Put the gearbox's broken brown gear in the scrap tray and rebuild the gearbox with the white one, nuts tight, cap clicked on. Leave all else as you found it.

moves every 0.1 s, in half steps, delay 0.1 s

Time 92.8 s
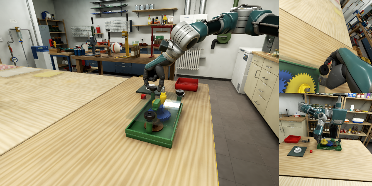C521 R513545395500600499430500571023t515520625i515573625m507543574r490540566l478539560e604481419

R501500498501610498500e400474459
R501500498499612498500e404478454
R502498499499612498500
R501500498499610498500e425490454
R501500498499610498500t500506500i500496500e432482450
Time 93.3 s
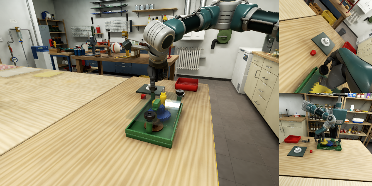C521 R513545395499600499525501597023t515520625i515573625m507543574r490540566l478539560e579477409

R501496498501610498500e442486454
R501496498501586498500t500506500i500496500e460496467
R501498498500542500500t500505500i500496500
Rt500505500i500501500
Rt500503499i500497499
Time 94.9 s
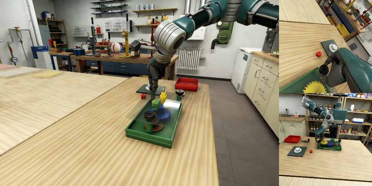C521 R513545395501600499471501596013t516528624i515568625m507543566r491540559l479539553e588470411

R501498496501390502500t499505499i501494499m500501498l500501499
R501498496501398502500t499506498i501492498r500502499l500501499e583530523
R501498496501408502500t499508498i501491498m500501499
R501498498501420502500t500510497i502489497l500501499
R499498498500428500500t500505499i501494499r500501499
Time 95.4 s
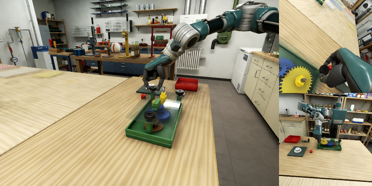C521 R513545395500600500404500528013t515528624i515568625m507544563r490542557l478541551e611479419

R499498496500428500500m500500501r500501500
R499498496501428502500i501495499l500500501e504538507
R499498498501428502500t500507499i501495499e492556508
R501500498500426500500t499510498i501494499e483558507
R501500498500414500500t499512497i501493498m500500499l501500500e463552502
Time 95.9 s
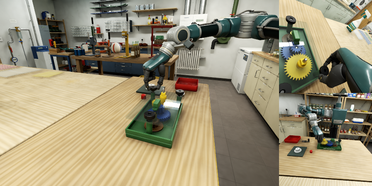C521 R513545395500600500407500462014t516526624i516566625m507545564r490543557l478542552e614487421

R499500498500402500500t498514496i501491497r500500499
R499500496500392500500t498515496i501489497l500500499
R498500494502386499500t498515496i502488497
R498500494502382499500e392504467
R498500494501380498500
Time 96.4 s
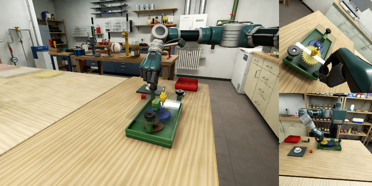C521 R513545395499600500473500404013t517528624i515566625m507545563r490543556l478542551e597496419

R500500494501378498500i501489497e391500451
R500502492501378498500e405488447
R500502492501380498500e419460445
R500500492504382499500t496513496i501490497e434444449
R500500492503410497500t498506499i501495499e460454461
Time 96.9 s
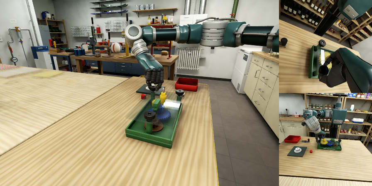C521 R513545395499600499574500433013t518527624i516566625m507545563r490543556l478542551e572492407

R502500491501452498500t499500500i501500500e478476479
R502500493501480498500t499499500i500501500
Rt499498500i500502500
Rt499498500
Rt499496500i500503500
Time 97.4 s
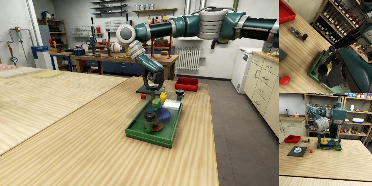C521 R512545394500600499596500471016t519525625i516568625m507545563r490543556l478542551e566485402

hold
Rt499496500m500500502r500499501l500499501
Rt498498500i499502501m500499506r500497503
R502500499r500498506l501498505
Ri499502500m500500506l501499504
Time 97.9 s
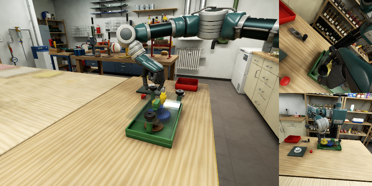C521 R513545395500600500596500471022t517521625i516571625m507544565r490541557l478541552e566485402

Rt499500500m500500506r500500503
Rr500500502l501499503
Rr500500502
R501498498500514500500
R501498498500556500500r500500502l500500502
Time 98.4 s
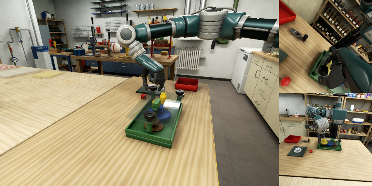C521 R513545395500600500596500471023t516520625i515573625m507544573r490540563l479539557e566485402

R501498498500592500500r500500502e532510525
R504498499500608500500
R503496497500610500500e565500542
R503498497500610500500
R501498498501610502500
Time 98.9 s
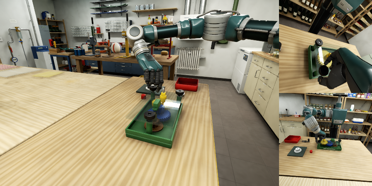C521 R513545395500600500547500412023t516520625i515573625m507544574r490540566l479539559e577487410

R501498498501612502500e598494540
R501496498499612502500
R501496496499610502500
R501498496501606502500e585484514
R501498496501594502500
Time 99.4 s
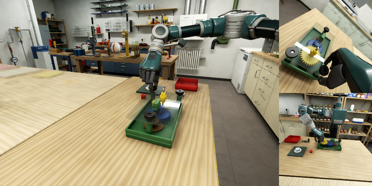C521 R513545395500600500448500414023t516520625i515573625m507544574r490540566l479539559e603485419

R501498496501582502500e546472500
R501498498500574500500
R501498496498568501500
R501498496498566501500e510496499
R501498496500566500500e505516505
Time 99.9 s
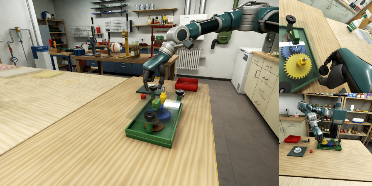C521 R513545395500600500403500474023t516520625i515573625m507544574r490540566l479539559e614477419

R501500498500572500500e491526505
R499498498500578500500e481530505
R499498498502586499500e461530502
R499498498502596499500
R499498498500606500500
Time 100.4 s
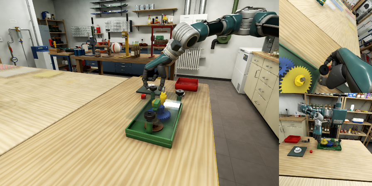C521 R513545395501600500410501543023t516520625i515573625m507544574r490540566l479539559e610483420

R499498498500610500500
R499500498502610499500e399478463
R501500498501610498500
R501498498501612498500e409490456
R501500498499612498500e420472449
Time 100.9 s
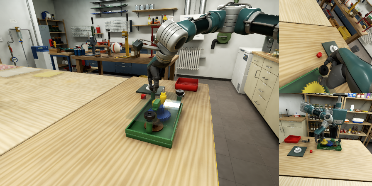C521 R513545395499600500488500599023t516520625i515573625m507544574r490540566l479539559e586480413

R501500498499610498500t500505500i500497500e428460443
R501496498499610498500t500506500i500496500e440470448
R501496498499598498500e453482457
R501498498500556500500t500505500i500496500
R501498498t499500500i500496500
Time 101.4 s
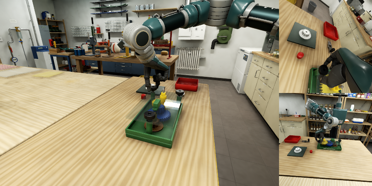C521 R513545395500600500577500563017t515525625i515570625m507544574r490540566l479539559e568473399

Rt500502499i500499500
Rt500508498i500495499m500500499r500500499l500501499
Rt501515496i501490497m500500497r500500497l501501498
Rt501517495i502486496l501500497
R501498496m500500497r500500497l501500497
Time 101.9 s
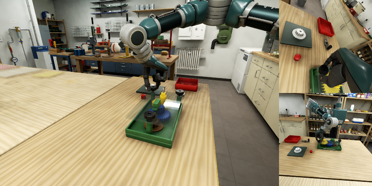C521 R513545395500600500582500558013t516527624i515568625m507544572r490540564l479539558e567473399

Ri502486496m500500497r500500497
Rm500500497l500500498
Rm500500497r500500497l500500498
hold
Rm500500497r499501497l500501498
R501498498500468500500
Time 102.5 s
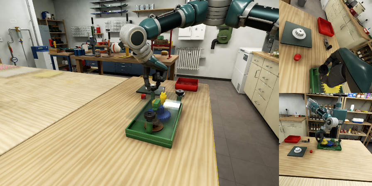C521 R513545395500600500582500558012t516528624i515568625m507544567r491540559l479539554e567473399

R501498498500422500500m500500497l500501498e526478512
R501498498501396502500
R501498498501392502500m500501498r500501499l500501499
R501498498500392500500e566486536
R499500496500390500500e577510547
